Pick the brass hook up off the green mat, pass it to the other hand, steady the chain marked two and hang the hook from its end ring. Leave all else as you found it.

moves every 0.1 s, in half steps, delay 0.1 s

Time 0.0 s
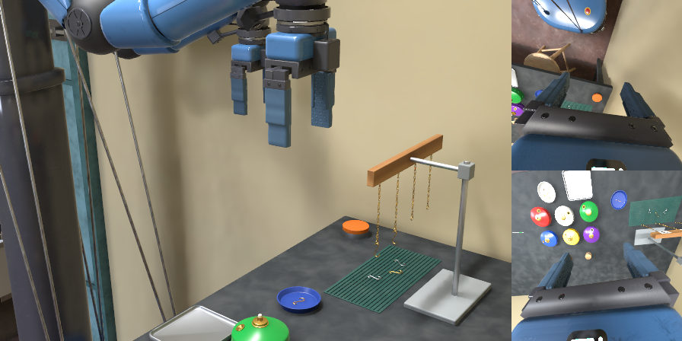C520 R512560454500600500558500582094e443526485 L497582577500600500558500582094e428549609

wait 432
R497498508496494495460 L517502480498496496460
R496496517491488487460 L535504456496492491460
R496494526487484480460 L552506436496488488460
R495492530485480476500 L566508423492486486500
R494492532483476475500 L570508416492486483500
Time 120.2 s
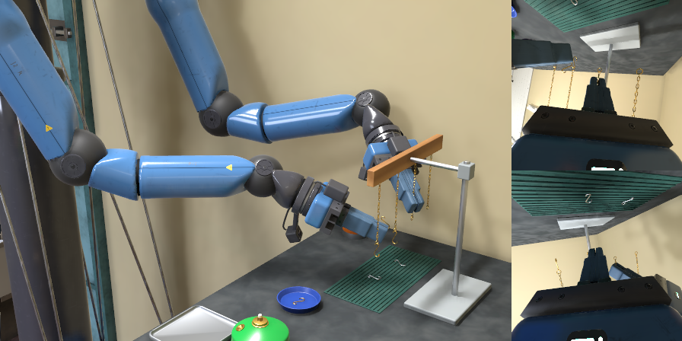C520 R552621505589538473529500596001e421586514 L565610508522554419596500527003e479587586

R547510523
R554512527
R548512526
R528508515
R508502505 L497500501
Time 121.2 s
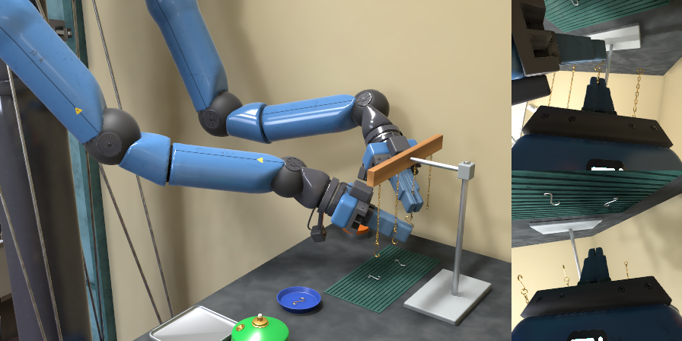C520 R563624511589538473529500596001e435578518 L565610508522554419596500527003e478587586

hold
hold
hold
hold
hold
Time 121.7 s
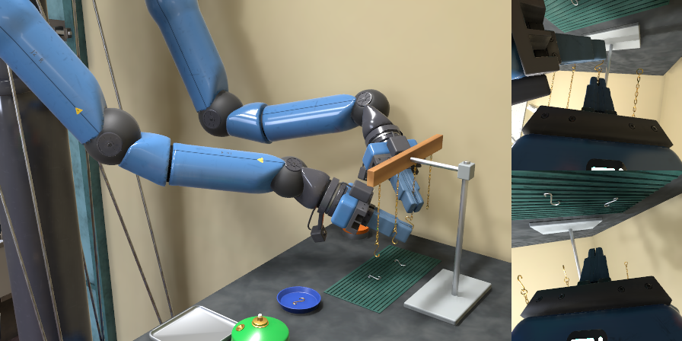C520 R563624511589538473529500596001e435578518 L565610508522554419596500527003e479587586

hold
hold
hold
hold
hold
hold
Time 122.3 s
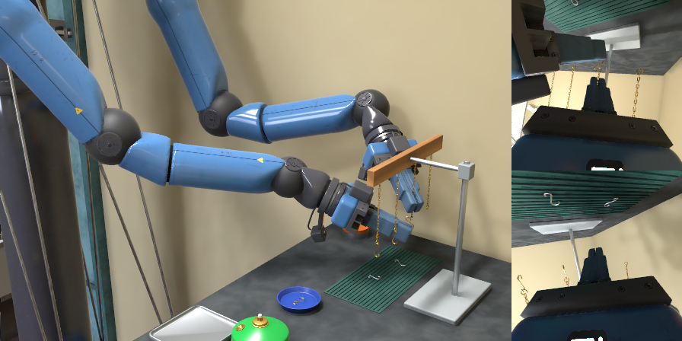C520 R563624511589538473529500596001e435578518 L565610508522554419596500527003e479587586

hold
hold
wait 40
R501500498
R504500498
R504500498
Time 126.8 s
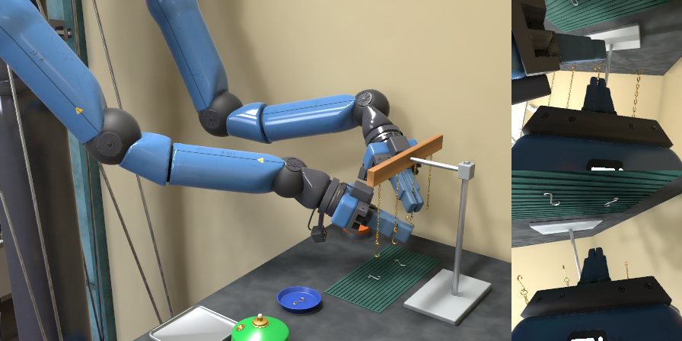C520 R564624511589538473529500596001e436578517 L565610508522554419596500527003e479587586

R504500498
R503500499
R503502499
R503502499
R503502499
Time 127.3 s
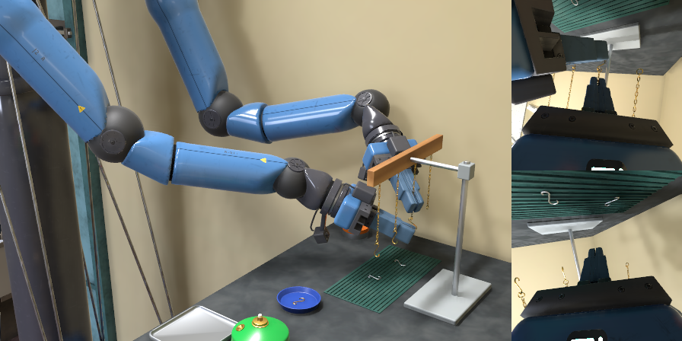C520 R565624510589538473529500596001e437577517 L565610508522554419596500527003e479587586

hold
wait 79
R500500500500500500517
hold
hold
hold
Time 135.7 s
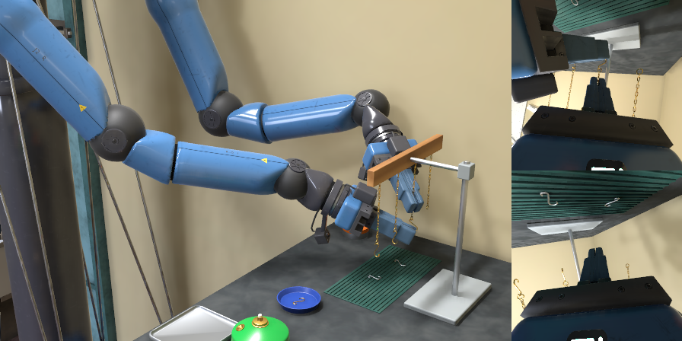C520 R565624510589538473529500596001e438577517 L565610508522554419596500527003e479587586

hold
hold
hold
R485498505
R467496510
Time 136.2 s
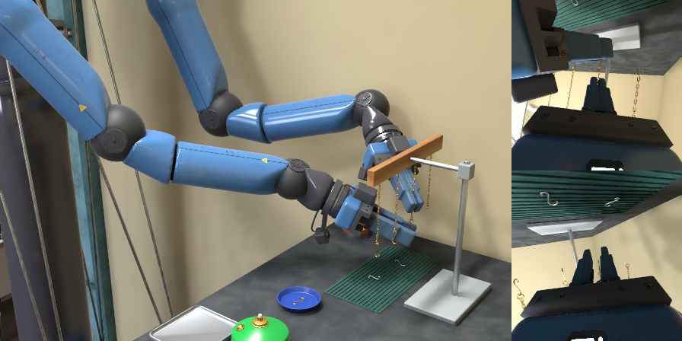C520 R565624510589538473529500596018e438577517 L565610508522554419596500527003e479587586

R448496514
R437492517
R432494521
R433494519
R448496514
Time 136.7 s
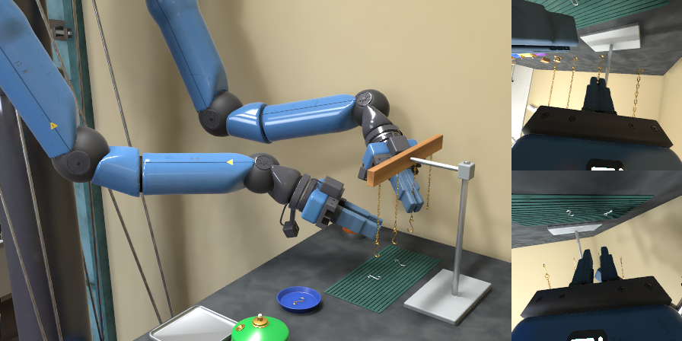C520 R549623515589538473529500596018e421586518 L565610508522554419596500527003e479587586

R467496510
R485498505
R496500502
hold
R500500500
hold
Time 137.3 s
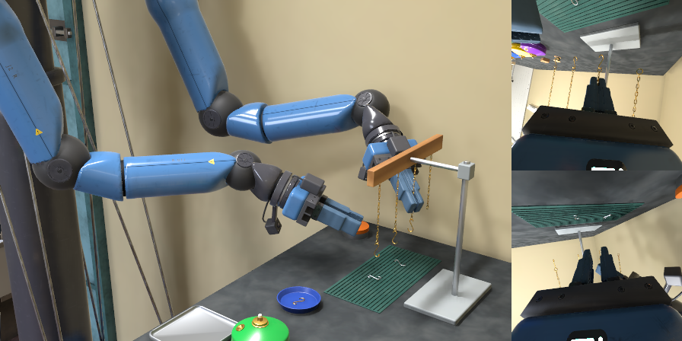C520 R542622517589538473529500596018e413589517 L565610508522554419596500527003e479587586

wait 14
L500500500500500500521
hold
hold
hold
hold
hold
L499498502
L495490511
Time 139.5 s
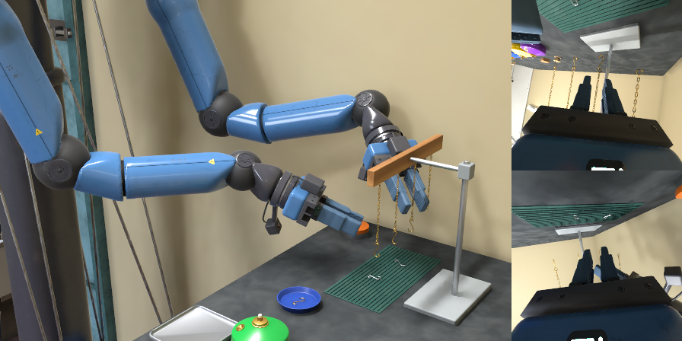C520 R542622517589538473529500596018e413589517 L565610508522554419596500527024e479587586

L489484521
L477480528
L467476533
L462476533
L462478530
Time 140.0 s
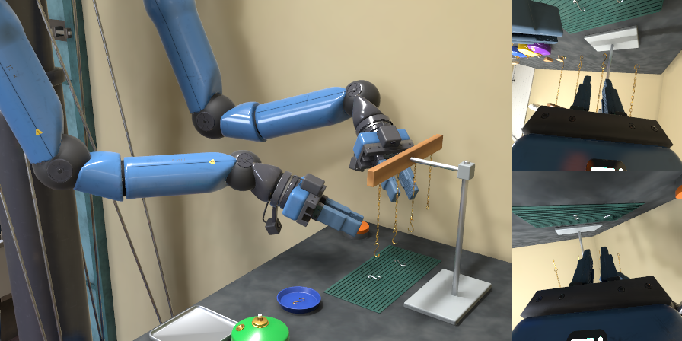C520 R543622517589538473529500596018e413589517 L560605514523554419596500527024e474589590

L472484522
L484490514
L491494506
hold
L500500500
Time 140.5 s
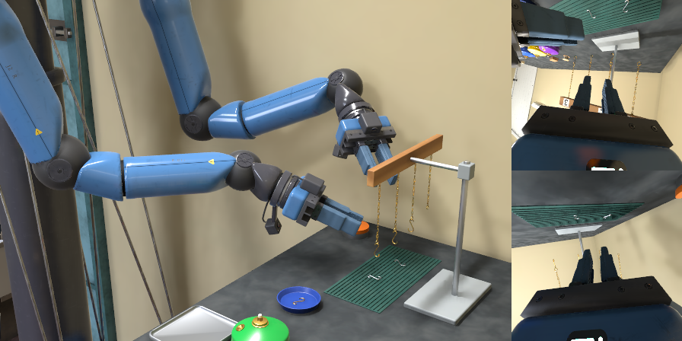C520 R542622517589538473529500596018e413589517 L554602519523554419596500527024e468591593

hold
hold
hold
hold
hold
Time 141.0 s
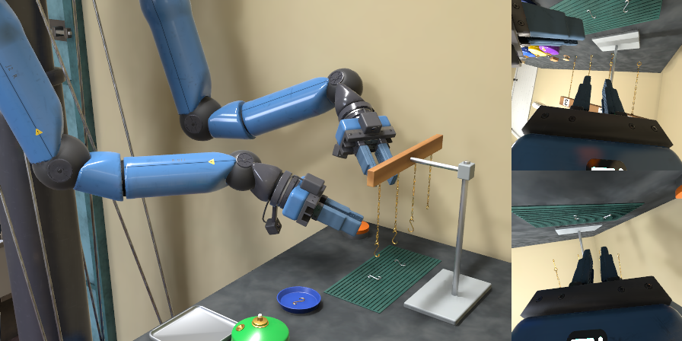C520 R542622517589538473529500596018e413589517 L554602520522554419596500527024e468591593

hold
hold
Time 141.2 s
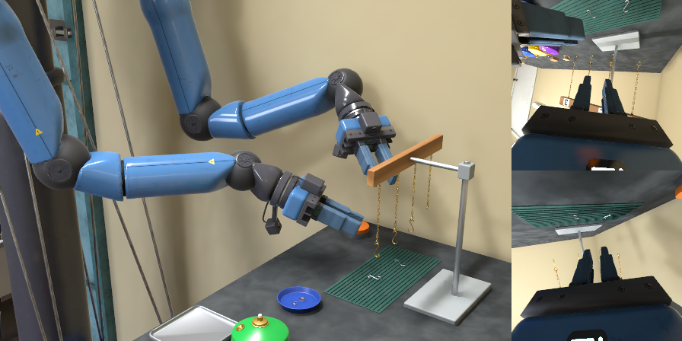C520 R542622517589538473529500596018e413589517 L554602519522554419596500527024e468591593

hold
hold
hold
hold
hold
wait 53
done
